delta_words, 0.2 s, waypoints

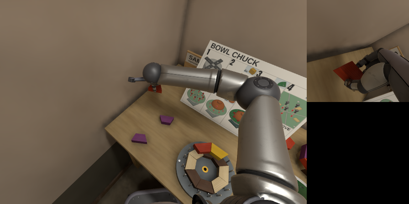R 12 511 454, 0 100 0, 25 0 97, 16, tips 13 19 104, 13 58 106, 5 37 58, -8 34 52. Base. Head -6 54. Camera 1447, 0 81 58, 100 0 0

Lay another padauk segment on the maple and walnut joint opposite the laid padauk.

R up 27 tipaway 0 close 15t501519495i502482494m500500497r500500498 B500500500 E500500
